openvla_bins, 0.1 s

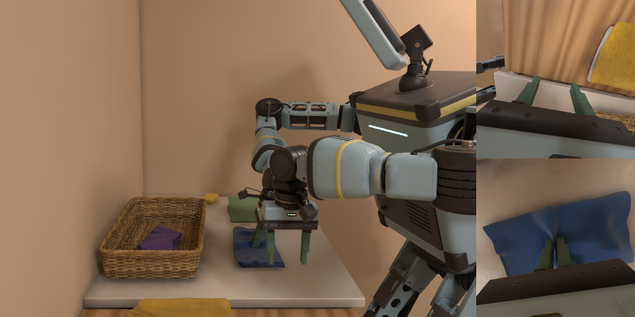R 54 260 1198, -30 93 20, -5 -22 97, 9. L 105 212 832, -2 97 22, -100 -1 -5, 59. Base. Camera 1337, 3 -97 -22

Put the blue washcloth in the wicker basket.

128 128 128 128 128 128 12 128 128 128 128 128 128 138 128 128 128
